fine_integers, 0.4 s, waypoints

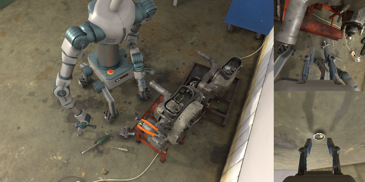R 196 -451 36, -21 -35 -91, 86 -51 0, 48. L 351 48 395, 46 -11 -88, 43 -84 33, 30. Base. Camera 1027 -506 1575, -47 35 -81, 60 80 0
19552,-45066,3631,25035,14333,-5326,4769,35136,4817,39507,27389,7518,6196,3007,0,0,0

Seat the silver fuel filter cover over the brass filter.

19349,-45033,1990,25051,14355,-5342,4772,35115,4816,39470,27397,7520,6183,3006,-6,-15,-1
